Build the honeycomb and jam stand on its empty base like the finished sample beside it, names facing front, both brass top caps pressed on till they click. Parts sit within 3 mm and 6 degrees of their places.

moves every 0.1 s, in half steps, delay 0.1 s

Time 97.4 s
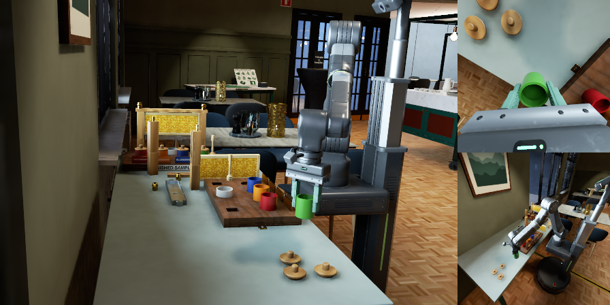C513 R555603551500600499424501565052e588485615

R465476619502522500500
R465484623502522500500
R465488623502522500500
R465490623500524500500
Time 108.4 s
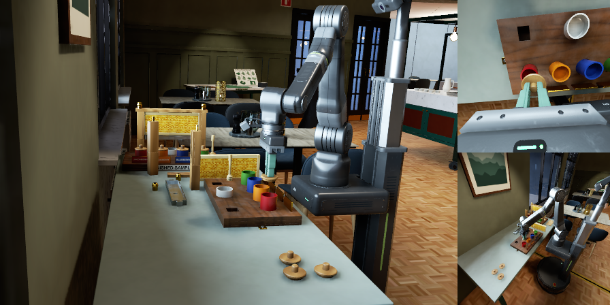C513 R536597590500600500481500598014e583475639

R500528502
hold
hold
hold
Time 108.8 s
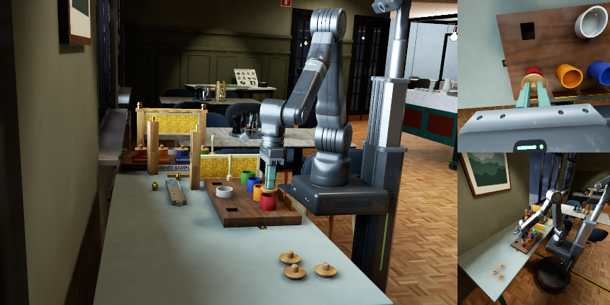C513 R536603588500600500481500598014e580477633

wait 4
R500502504
R502506504
R502508502
R502508502
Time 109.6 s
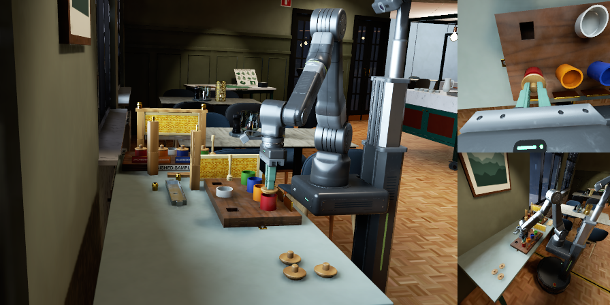C513 R536605588500600500481500598014e580478633

R500508502
R500508502
R500508502
R500508502
